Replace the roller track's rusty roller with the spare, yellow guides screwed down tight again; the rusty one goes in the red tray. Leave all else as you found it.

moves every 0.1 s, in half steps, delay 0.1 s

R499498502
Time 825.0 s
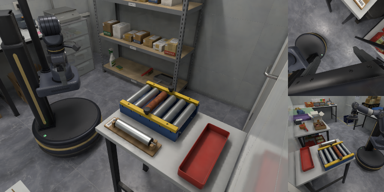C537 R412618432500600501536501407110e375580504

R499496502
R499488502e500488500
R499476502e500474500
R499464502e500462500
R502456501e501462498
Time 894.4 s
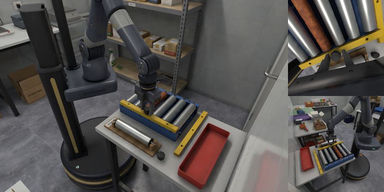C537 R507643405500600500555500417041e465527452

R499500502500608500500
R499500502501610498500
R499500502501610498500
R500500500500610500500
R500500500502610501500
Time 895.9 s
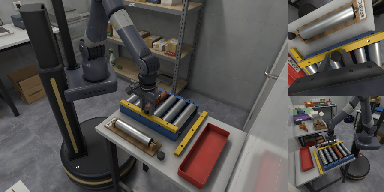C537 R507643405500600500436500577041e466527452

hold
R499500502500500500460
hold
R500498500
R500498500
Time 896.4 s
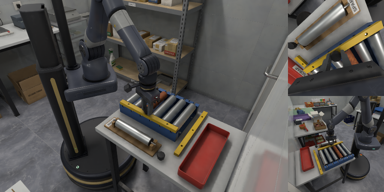C537 R507643405500600500441500581031e466527452

R500498500500494500500
R500498500500458500500
R500498500498416499500
R500498500498396499500
R500498500500390500500
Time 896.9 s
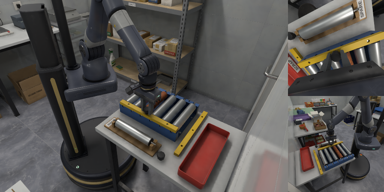C537 R507643405500600500419500558030e465527452

R500496500499390502500
R500496500497390501500
R500496500498388499500
R500496500499388502500
R500496500497388501500
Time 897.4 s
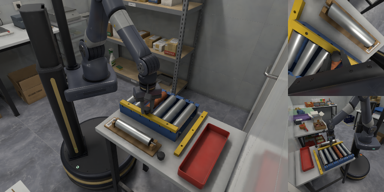C537 R507643405500600500408501461030e465527452

R500496500497388501500
R500496500497390501500
R500496500497388501500
R500496500497390501500
R500496500497388501500
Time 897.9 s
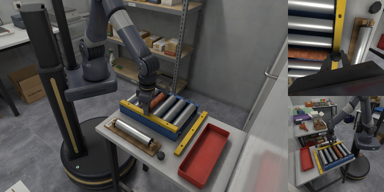C537 R507643405500600501497501400030e465527451

R500494500497390501500
R500494500496390500500
R500494500496388498500
R500494500498390499500
R500494500498392499500
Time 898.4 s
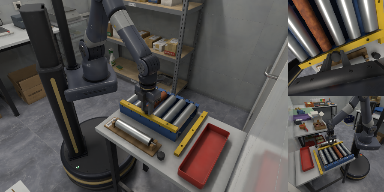C537 R507643405500600501579501439030e466527451

R500494500498390499500
R500494500498388499500
R500496500498394499500
R499500502500430500500
hold
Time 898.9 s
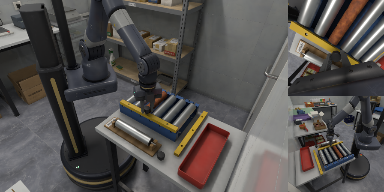C537 R507642405500600500594500534030e465527452

R499500502500496500500
hold
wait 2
R500488500
R500476500500502500500
R501470498500508500500
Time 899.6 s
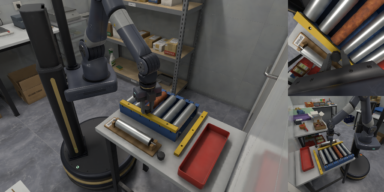C537 R507641405500600500590500545030e464526453

R503468495500520500500
R506472483500540500500
R511476468500560500500
R518480453500574500500
R524482443500586500500
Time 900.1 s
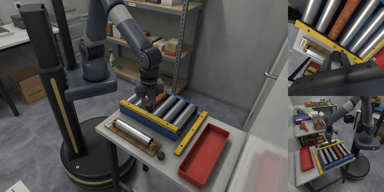C537 R509634400500600500599500510030e464527451

R526488437501590498500
R528492434501592498500
R529496432500592500500
R529500432498590499500
R529506432498588499500
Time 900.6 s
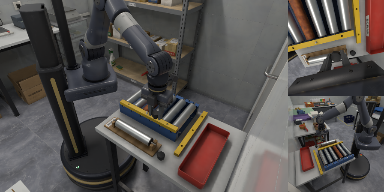C537 R517632382500600501574501433030e471536440

R530512430500592500500
R530520430500594500500
R528526434498592499500
R526536437498590499500
R527548440499590497500
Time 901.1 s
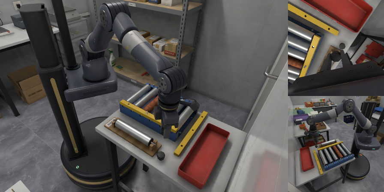C537 R525637363499600500497500400030e478554427

R521560452499578497500
R514568467498564499500
R506560483498542499500
R504550493500524500500
R501542498500510500500
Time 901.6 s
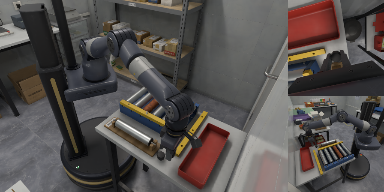C537 R530653354500600500443500418030e482571419

R500538500
R499530502
R499524502
R499512502
hold
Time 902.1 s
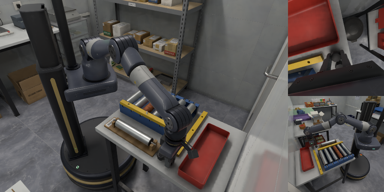C537 R530662353500600500441500419030e483574418

hold
R499502502500500500513
hold
hold
R499496502
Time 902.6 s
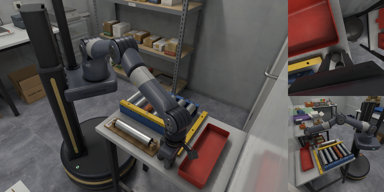C537 R530663353500600500441500419043e483575418

R499490502
R499480502
R499462502
R498440504
R493422514
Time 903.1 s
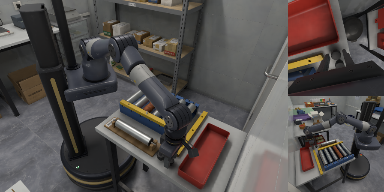C537 R530657353500600500441500419043e482571419

R487408531
R477414556500502500492
R467428577
R459448593
R456464603
